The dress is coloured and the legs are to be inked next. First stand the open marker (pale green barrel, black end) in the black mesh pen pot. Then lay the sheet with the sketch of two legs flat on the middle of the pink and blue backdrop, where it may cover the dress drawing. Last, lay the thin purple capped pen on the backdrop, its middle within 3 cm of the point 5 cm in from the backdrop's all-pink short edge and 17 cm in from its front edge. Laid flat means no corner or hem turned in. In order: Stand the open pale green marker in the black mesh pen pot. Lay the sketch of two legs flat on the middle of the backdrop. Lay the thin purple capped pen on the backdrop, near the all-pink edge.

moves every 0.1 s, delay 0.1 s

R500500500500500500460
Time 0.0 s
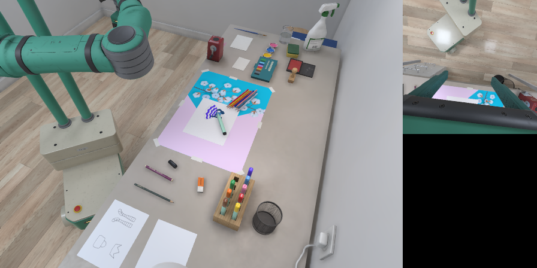C553 R432655478499600503539497592128e456591382

R508504498501502501460
R520510494502505503460
R532516490503508505460
R540521488503511508467
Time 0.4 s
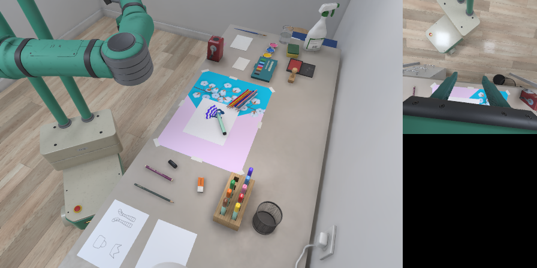C553 R436657477497600505542497591073e456594378

R544523487502513510500
R545523486499514512500
R544524485494514513500
R544524483489513512500
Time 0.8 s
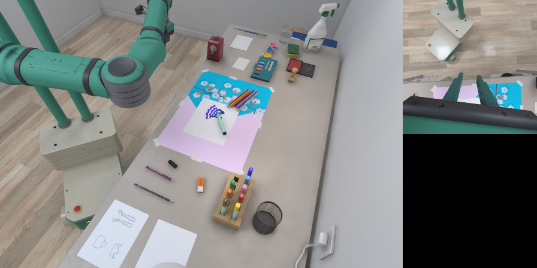C553 R457668470480598508560506580040e455604369

R544524483484513510500
R545524482480513508500
R545524482476512503500e506490553
R545524481474510498500e503483561
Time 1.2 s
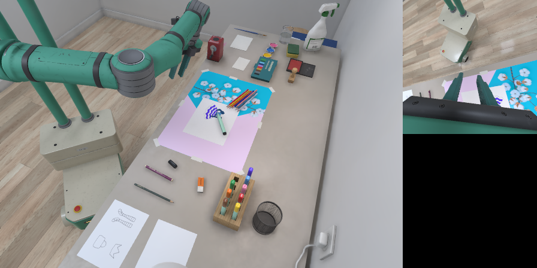C553 R473677463466594493570530564040e457607381

R545522481473509492500e499482564
R546521482474508487500e495493562
R546521484477506482500
R545522484479505478500
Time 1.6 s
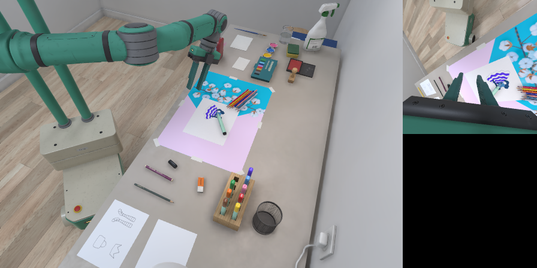C553 R493687455469588463581545538040e457602407

R545523485482504475500
R546524487486502473500
R542525488490501473500
R535527492494500475500
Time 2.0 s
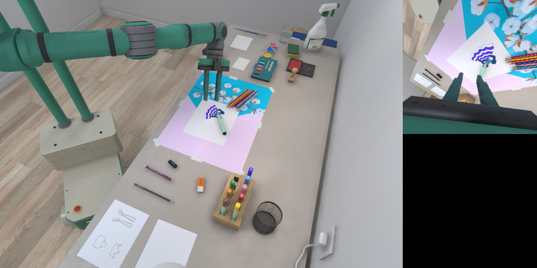C553 R514699447497580440596519521040e453609423

R523520496497500482500
R510508500
R502501502
R500500502500499499500
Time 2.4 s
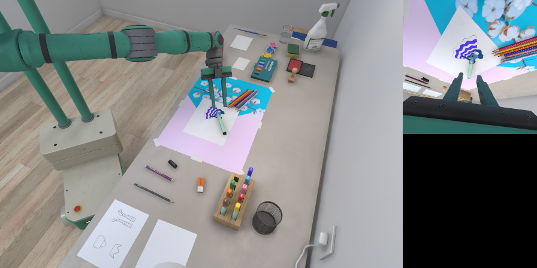C553 R522706445512577437598501520040e452613425

hold
hold
R501505496
R502513492
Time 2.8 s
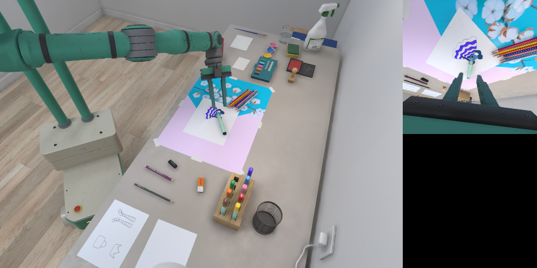C553 R522706445513577437598500521040e452613425

R502521492
R501526495500499500500
R500526497
R501520498
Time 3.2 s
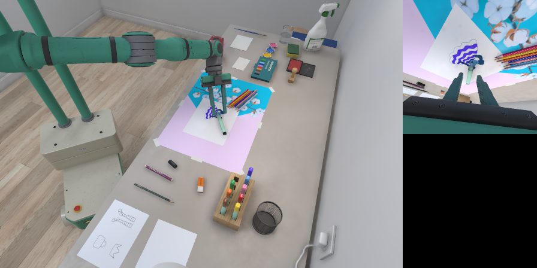C553 R523716442513576437598500521040e451619426

R500512499
hold
hold
hold
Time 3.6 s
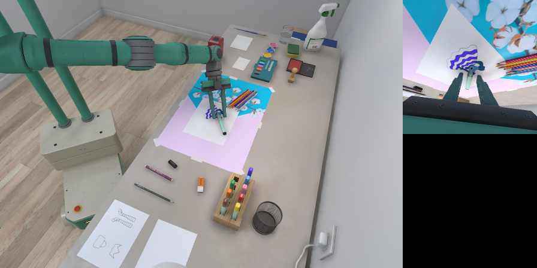C553 R523720442513576437598500521040e450623427

R500500500500500500460
hold
hold
hold
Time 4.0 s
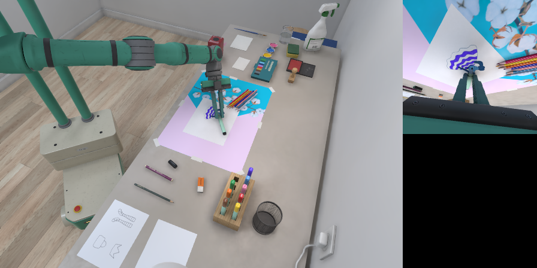C553 R523720442514576437598500521015e450623427

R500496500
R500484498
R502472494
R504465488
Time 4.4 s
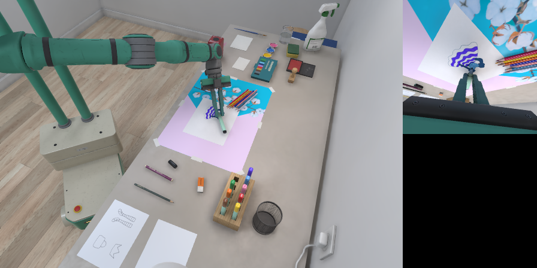C553 R523717442514576437598500522015e451621426

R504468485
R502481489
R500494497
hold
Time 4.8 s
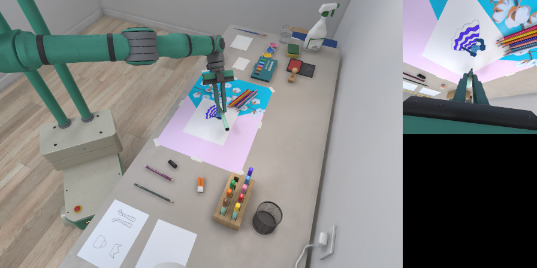C553 R524705437514577437598500521015e454610417

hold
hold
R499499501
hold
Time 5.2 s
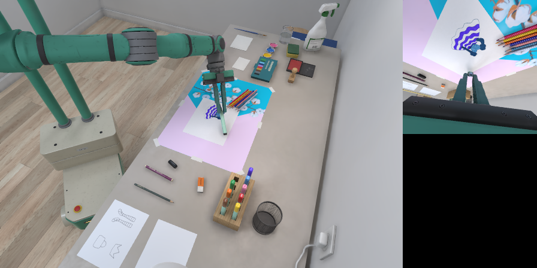C553 R524705436513576437598500521015e454611417

R502495497501501498500
R509485487502505493500
R517477475504509488500
R525475467506512485500e507481463
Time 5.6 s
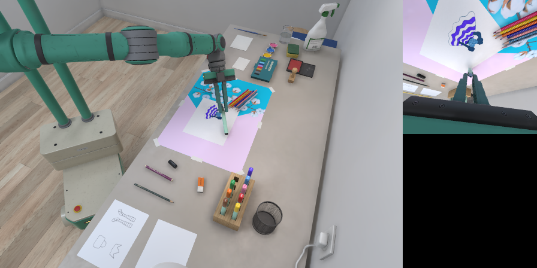C553 R526702434515577437598495518015e455608414

R530477464507513483500
R533478463508514482500
R534480465509514481500
R535480466509515481500
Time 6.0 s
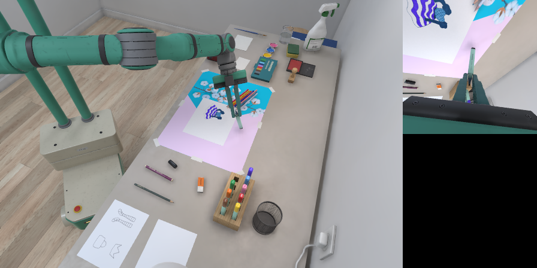C553 R540691418524578442594467494015e457600398

R535482462510516481500
R534482459512516481500
R532482458513516482500
R528482459514517482500
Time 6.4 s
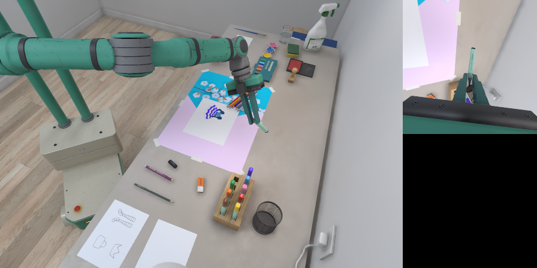C553 R555683401533579448577446466015e457596386

R524483458514517483500
R520484456514517484500
R515484456515517484500
R509484454516517485500
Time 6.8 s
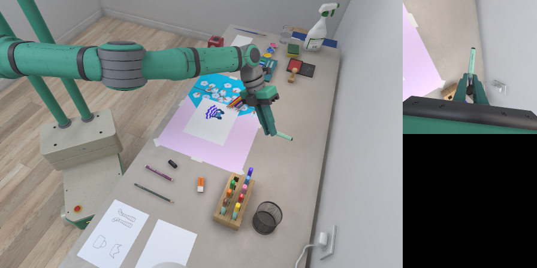C553 R564676382540580456549441436015e455593371

R504485452517517486500
R500487451517517487500
R497487450517517488500
R495488450518517489500
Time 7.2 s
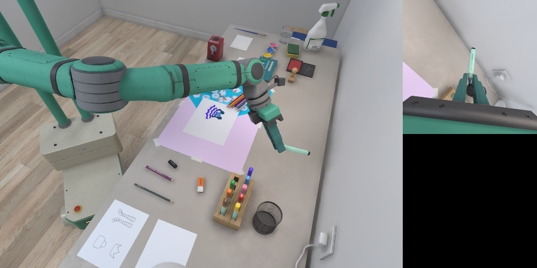C553 R566670364546581464522450416015e448590350

R493489450518517490500
R493491449517516491500
R494493449516516493500
R496496449516515494500
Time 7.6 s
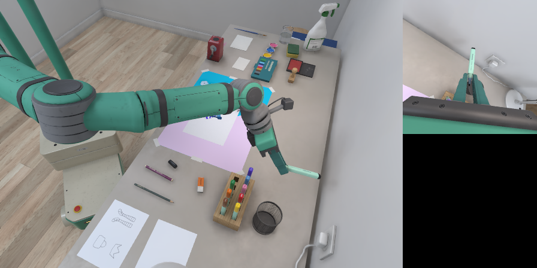C553 R563665342550582473492473404015e437589331

R498501453514514494500
R501510461512512495500
R502514474509508497500
R501509487504504498500
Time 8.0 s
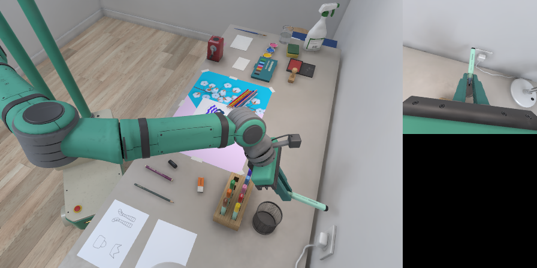C553 R562666322552583480470496405015e430595321

hold
hold
R501499501
hold
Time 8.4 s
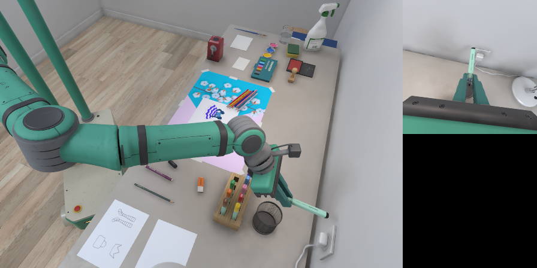C553 R562669319553583481467500406015e429597320

hold
R498512499
R496525500
R496536501
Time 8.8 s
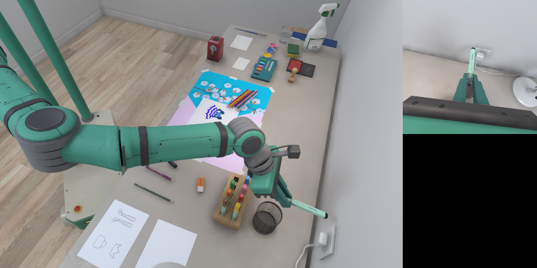C553 R562672319553583481467500406015e429598321

R496541502
R496543502
R496540501e501518502
R496531501
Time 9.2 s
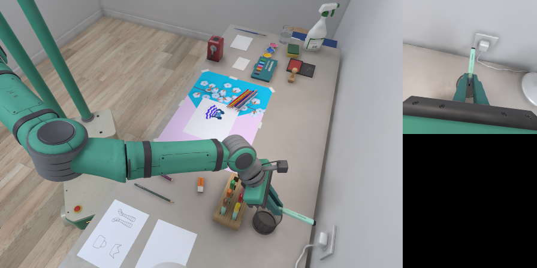C553 R561687320553583481467500406015e429607320

R497521500
R498511500
R499504500
hold
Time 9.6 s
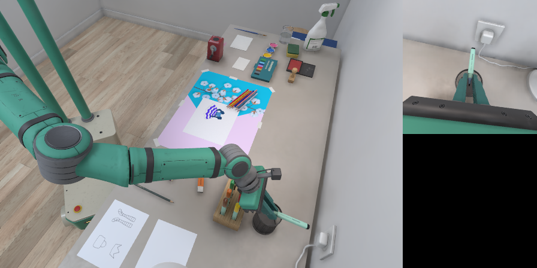C553 R559698320553583481467500406015e429612321

hold
R500499500500500500513
hold
hold
R500500500
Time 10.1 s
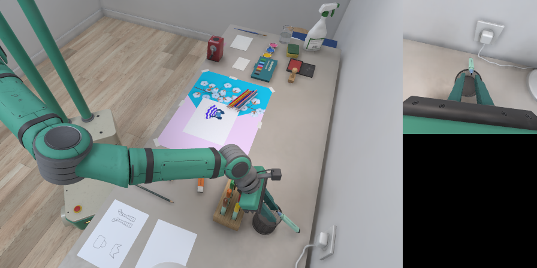C553 R559698320553583481467500406028e429612321

R500498500
R496486500
R490471500
R480462499
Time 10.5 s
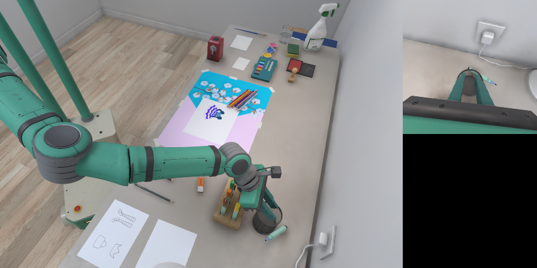C553 R559695321553583481467500406028e429610321

R471459500
R462464500501501501500
R454472501
R449481499
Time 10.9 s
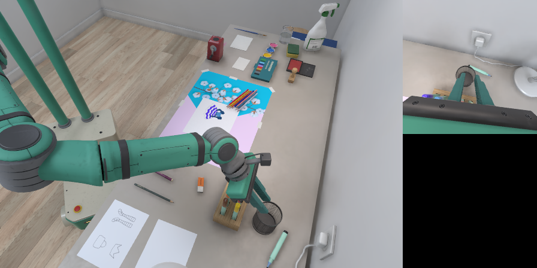C553 R549680320553582481467500406028e418598310

R446488497e458480474
R445495496501501501500e458483476
R444500496
R444505496501501501500
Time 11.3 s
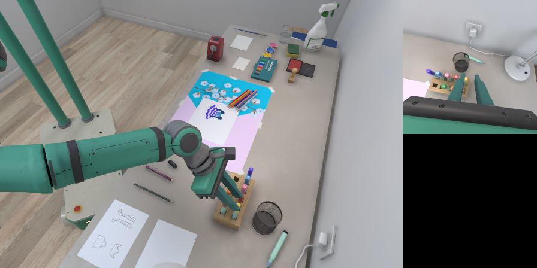C553 R524673319553583480465500406028e400589298

R445507495500501501500
R446509495500501502500e458496485
R446511495e458497487
R446513495501501501500e456501488
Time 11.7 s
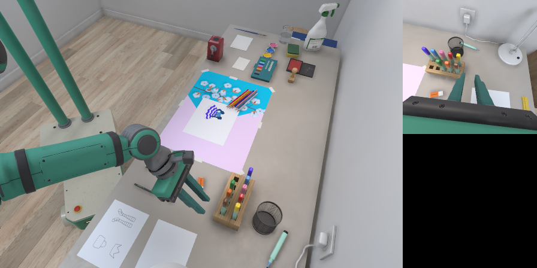C553 R500675317552583480464500407028e381587290

R446515495e455504490
R447517495501501501500e455506492
R448518495500501501500e455508494
R448519494500501501500e455510496
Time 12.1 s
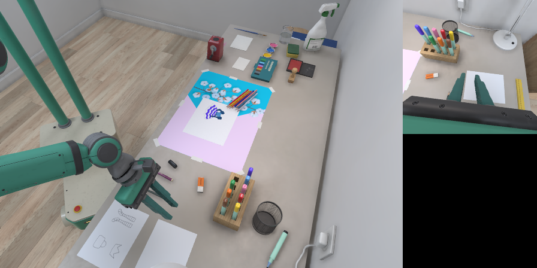C553 R477681315551584480463500407028e361589286

R449519495e453510498
R450521495501501501500e453512500
R450523494e453513503
R451524494500501501500e452514505
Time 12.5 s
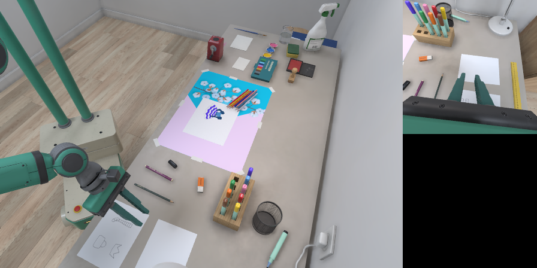C553 R455690313550584479461500408028e340594285

R453525496e454515508
R459525497500501500500e460516509
R469524497
R484515498
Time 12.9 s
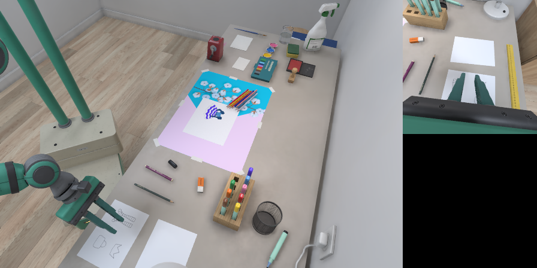C553 R434701311550584478460500408028e319601288

R495505500500500501500
hold
hold
hold
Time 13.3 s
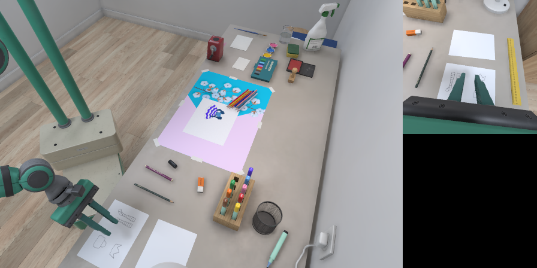C553 R431704311549584479461500408028e316603290

R499500498
R499506498500501500540e496510502
R500517499500500500540e492528504
R500525500500500500540e492537506
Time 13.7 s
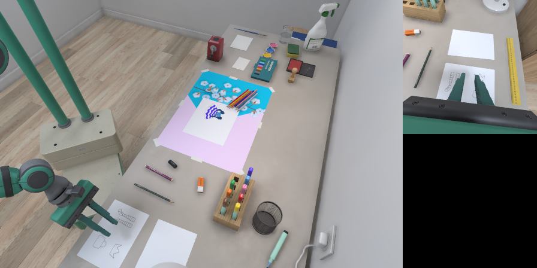C553 R430705310549584478460500408037e315605290

R500527500500500500540e492538507
R500526500500500500540e491539510
R500525501500500500522e492535510
R500518501e496522507
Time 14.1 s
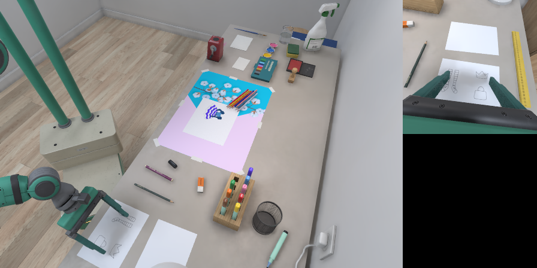C553 R430715310549584479460500408117e311621293

hold
R499501500
hold
hold
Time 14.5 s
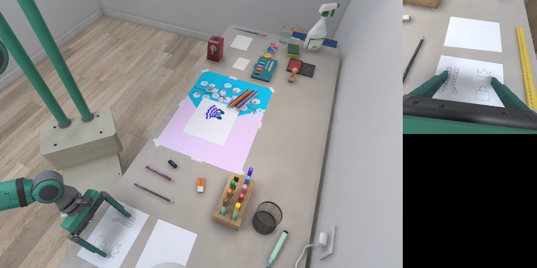C553 R430721311549584478460500408128e310626295

R500502500500500500490e498506502
R500502500500500500490e496511505
R500503499500500500490e495512506
R500503499500500501490e496512505
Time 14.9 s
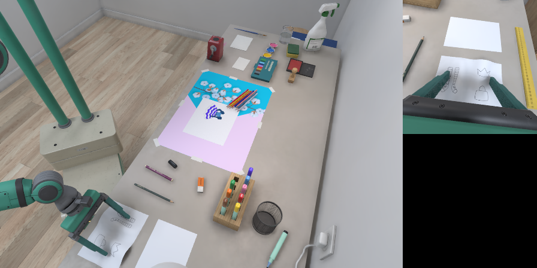C553 R430721310550584478460500408118e309628296

R500503500500500501490e498508503
R500502500500500500490
R500502500500501500490
R500501500500501501490
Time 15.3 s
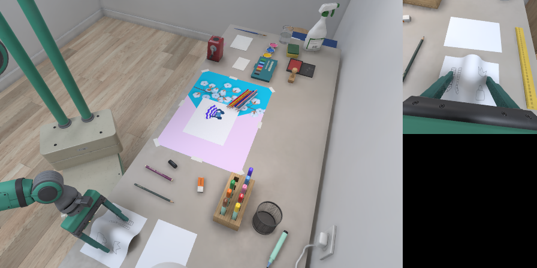C553 R430721310550584478460500408098e307631297

R500496500500500501490
R500490500500500500490
R500485500500500500490
R500484500500500500490
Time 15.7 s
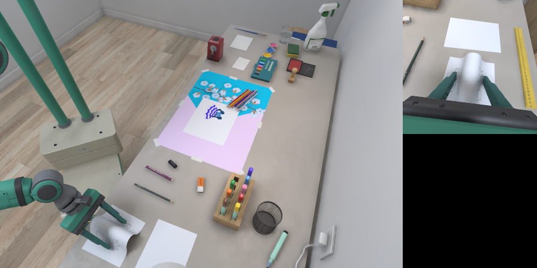C553 R430720310549584478460500408079e307631297

R500489500500500500492
R500496500
Re502495498
hold
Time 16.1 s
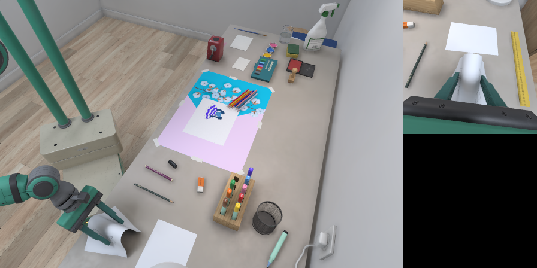C553 R430715310549584478460500409063e307628296

hold
hold
R501485501501500500482
R504471506
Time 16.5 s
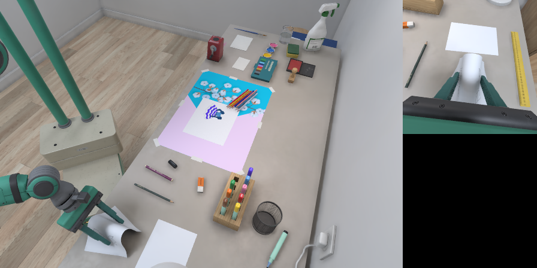C553 R430715310549584478460500409063e308626296

R513468519
R522472532e536500488
R528478541e549508487
R530484544e556515490
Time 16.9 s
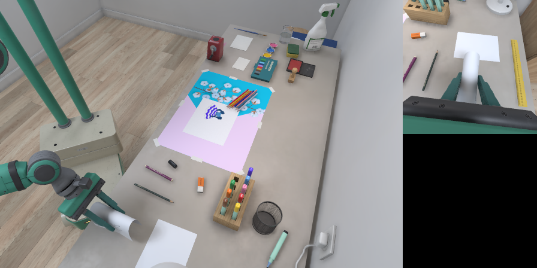C553 R434704316549584479460500409045e315623292

R530488545e561519493
R530490545
R531492545
R531493545
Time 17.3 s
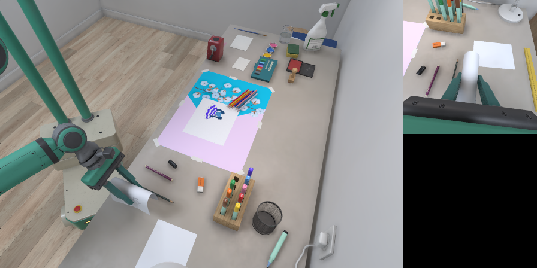C553 R449696337549584479460500409045e341630289

R531495546e571514511
R531496546
R531496545
R530497545
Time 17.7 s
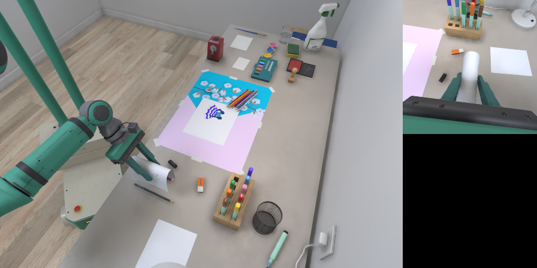C553 R462694357549584479460500409045e371637293

R530498546e563506528
R531499546e565489528
R531500546e562483530
R531500546e559478532
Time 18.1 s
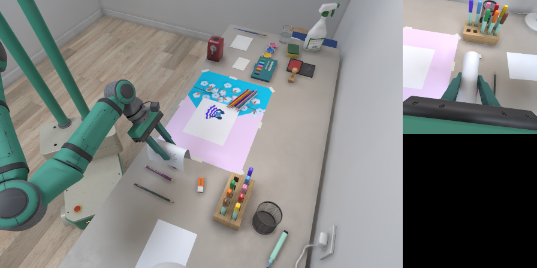C553 R476693377549585478459500409045e399638305

R530501546500499500500e553484536
R531502546e545496540
R531504545e538504541
R531504546e535504543
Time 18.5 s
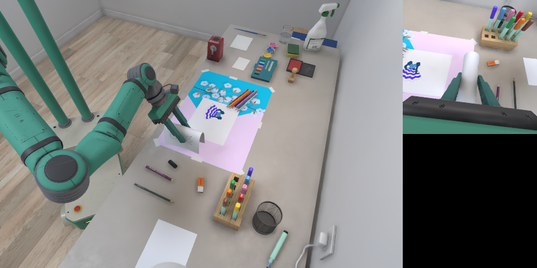C553 R489694397549585478460499409045e423633321

R530506546
R530507547
R530510546
R530513543
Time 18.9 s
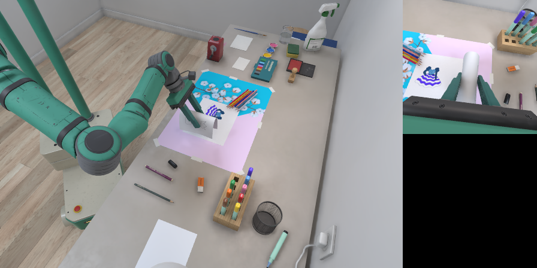C553 R502696417548585478460499408045e437634341

R527519538
R524524532
R516527519
R507525507
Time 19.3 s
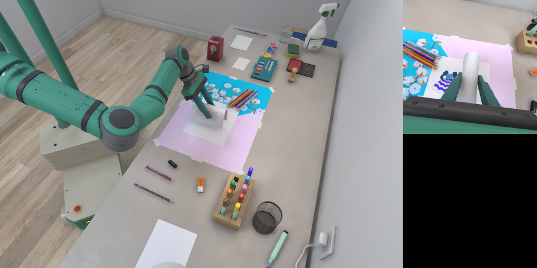C553 R513703433548585478460499408045e445637360

R501515501
R500505500
R500500500
hold
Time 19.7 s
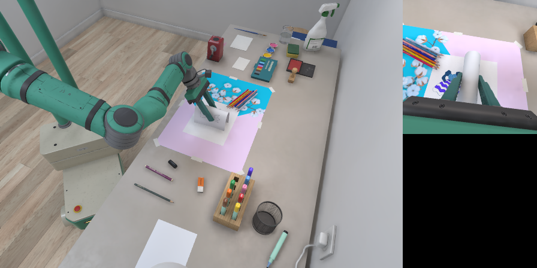C553 R516711436549585478460500408045e445640362

hold
R500500500
R499496500
R498483498
R495471492
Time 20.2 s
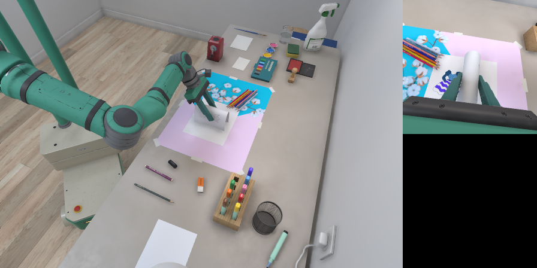C553 R516710436549585479460500408045e445640362

R486469478
R477474465
R472480457
R470486455e479493454
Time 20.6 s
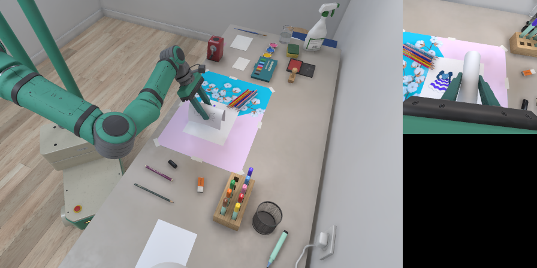C553 R510699428549584479460500408045e442636351

R470490454
R469492454
R469493454
R469495453
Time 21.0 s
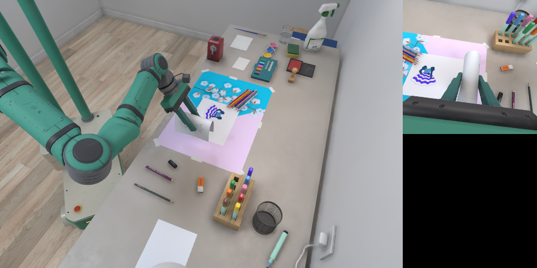C553 R495693406550584479461501408045e431633331

R469497453
R469498454
R469499454e456492461
R469499453e452490463
